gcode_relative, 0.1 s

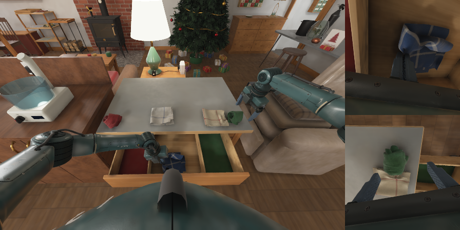R 590 -373 870, 12 2 -99, -96 -26 -12, 99. L 422 55 648, 0 -26 -97, 2 -97 26, 3. Base. Head 0 45. Camera 111 0 1320, 71 0 -71, 0 -100 0

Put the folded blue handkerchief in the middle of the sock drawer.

T2 G91 G1 X0.0 Y2.0 Z-2.7 A1.1 B0.0 C0.0 S3.4
